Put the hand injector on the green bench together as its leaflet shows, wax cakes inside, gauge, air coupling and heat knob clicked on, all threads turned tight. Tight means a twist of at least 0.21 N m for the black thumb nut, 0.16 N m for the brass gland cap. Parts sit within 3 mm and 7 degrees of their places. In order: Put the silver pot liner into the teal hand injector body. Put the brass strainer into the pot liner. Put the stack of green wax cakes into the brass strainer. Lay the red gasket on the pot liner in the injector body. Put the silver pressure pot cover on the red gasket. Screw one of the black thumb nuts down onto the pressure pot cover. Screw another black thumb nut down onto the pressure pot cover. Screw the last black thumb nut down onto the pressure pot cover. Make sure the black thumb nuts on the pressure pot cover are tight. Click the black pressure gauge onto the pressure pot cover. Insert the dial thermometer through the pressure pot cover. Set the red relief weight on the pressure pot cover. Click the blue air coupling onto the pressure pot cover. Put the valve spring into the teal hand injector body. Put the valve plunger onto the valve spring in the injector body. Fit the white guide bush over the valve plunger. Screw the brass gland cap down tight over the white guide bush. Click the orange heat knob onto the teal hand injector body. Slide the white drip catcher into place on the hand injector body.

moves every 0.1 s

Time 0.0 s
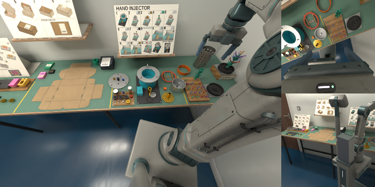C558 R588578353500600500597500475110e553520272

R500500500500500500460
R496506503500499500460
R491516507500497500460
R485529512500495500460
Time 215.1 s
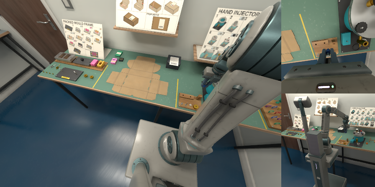C558 R606624342500600500594500467015e553522284

R556485509
R559490509e520515534
R559491509
R560492509
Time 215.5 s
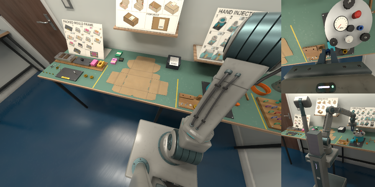C558 R631619346500600499594500467015e561529297

R560491508
R559492508
R555496508
R549502507
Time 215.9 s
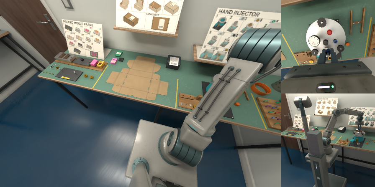C558 R655617349499600499594500467015e577539307

R532509505
R516513502
R505509501
R501504501
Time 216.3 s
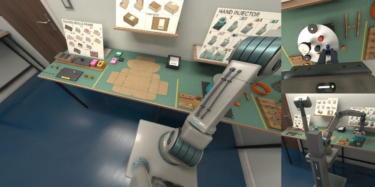C558 R662621350500600500594500467015e585545311

hold
hold
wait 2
R500501500
R500503499
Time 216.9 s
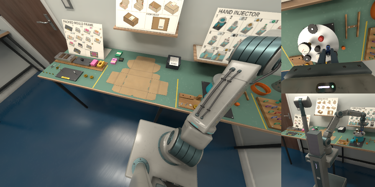C558 R661621351500600500594500467015e585545311

R500505499500501500500
R499506499
R499506500
R500505500
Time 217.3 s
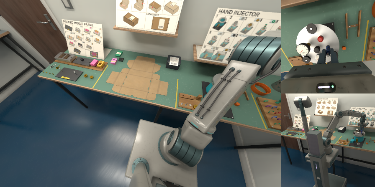C558 R661623350500600500594500466015e585546311

R500505500
R500506500
R500505500
R500504500
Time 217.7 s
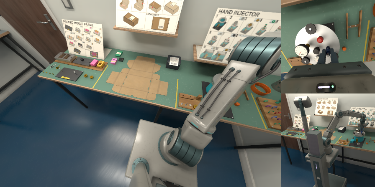C558 R661625350500600500594500466015e585546311

hold
hold
R500506500
R500510500
R500512500
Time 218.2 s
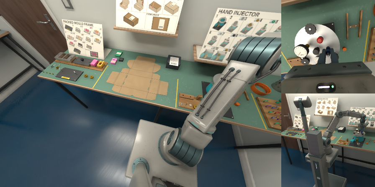C558 R661626351500600500594500466015e585546312

R500513500
R500513500
R500511500
R500502500
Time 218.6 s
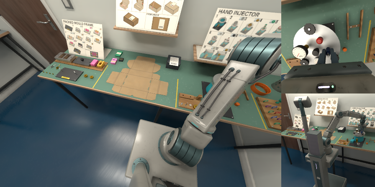C558 R661628351500600500594500466015e585547312

R500497500
R500496500
hold
hold
R499499500
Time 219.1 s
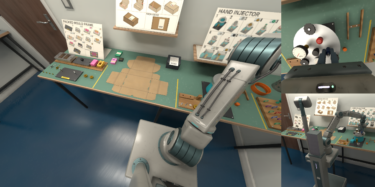C558 R661628350500600500594500466015e585547312

hold
hold
hold
R500500500
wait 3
R500500500500500500510
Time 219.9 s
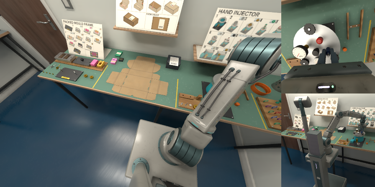C558 R661628350500600500594500466020e585547312

hold
hold
hold
R500496500
R500483500
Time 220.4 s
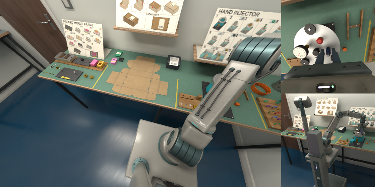C558 R661626350500600500594500466025e585547312

R499471499
R495470498
R488478497500500500495
R475493494
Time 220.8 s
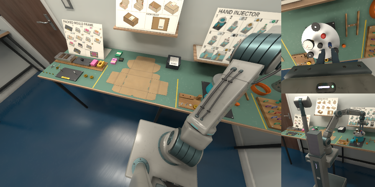C558 R658616349500600500594500466020e582543309

R462507490
R450516486
R444519484
R442519484
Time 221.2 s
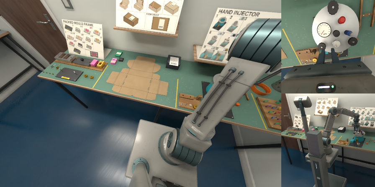C558 R636623343500600500594500466020e569532301

R442519484
R442520484
R442520483
R442519483
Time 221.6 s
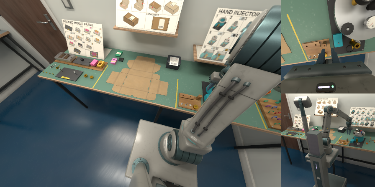C558 R612631336500600500594500466020e557525289

R442519484
R442519484
R443520484
R447523485
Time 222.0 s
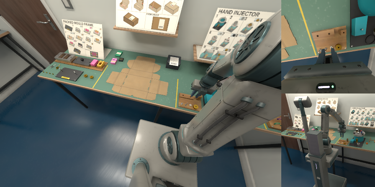C558 R587640329501600500594500466020e551521278

R454525487
R471524492
R486520496
R496512499
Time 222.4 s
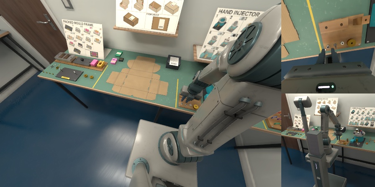C558 R576649326500600500594500466020e549521279

hold
hold
hold
R500508500
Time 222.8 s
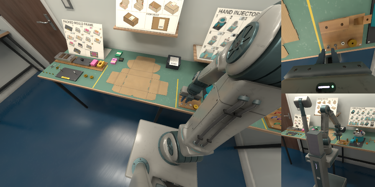C558 R576650326500600500594500466020e549521280

R500516499e498505519
R500519500
R500517500
R501512500
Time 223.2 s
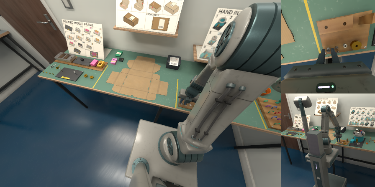C558 R576657326500600500594500466020e549523288

R500507500
hold
hold
hold
R500500500500500500487
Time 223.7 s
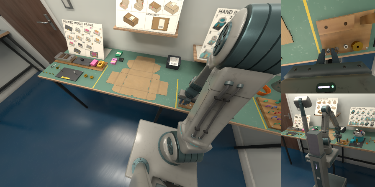C558 R576658326500600500594500466020e549524290

hold
hold
hold
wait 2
R501487500
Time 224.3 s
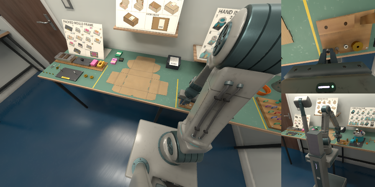C558 R576658326500600500594500466012e549524290

R505475500
R519471499
R534475499
R549481499
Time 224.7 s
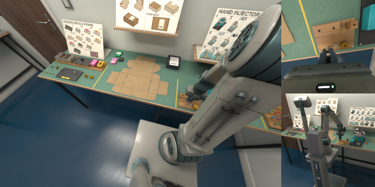C558 R586647326500600500594500466012e550521281

R557486498
R561488498
R562488499
R561488498
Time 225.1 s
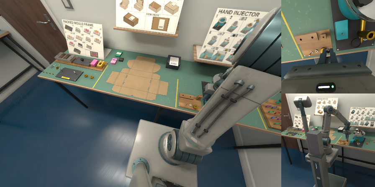C558 R612641325500600500594500466012e557524286

R561489498
R560489498
R557489498e525515519
R547491498
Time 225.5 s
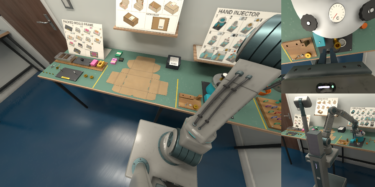C558 R637636324499600500594500466012e568529294

R534493499
R518496500
R506499500
R500500500500499500500
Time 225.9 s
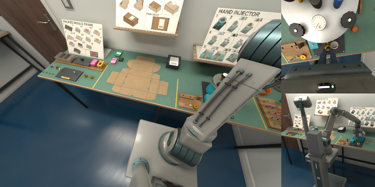C558 R644635324500600500594500466012e573532297

hold
R500500500500500500500
hold
R500502500
R500505500
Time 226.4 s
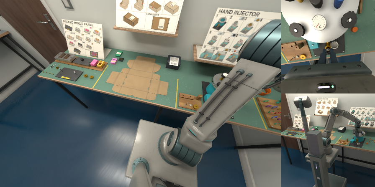C558 R644635324500600500594500467012e573532297

R500506500
R500506499
R500506499
R500506500
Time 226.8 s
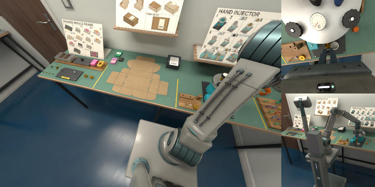C558 R644638324500600500594500467012e574532298

R500506500
R500506500
R500507500
R500504500
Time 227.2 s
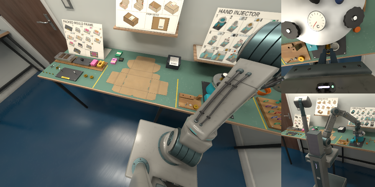C558 R644641324500600500594500467012e575533299

hold
hold
R500500500500500500510
R500500500500500500509
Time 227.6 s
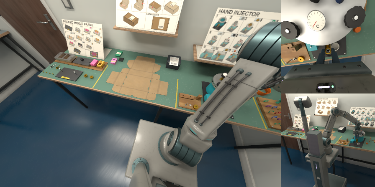C558 R644641324500600500594500467022e575533299

hold
hold
R500497500
R499488500
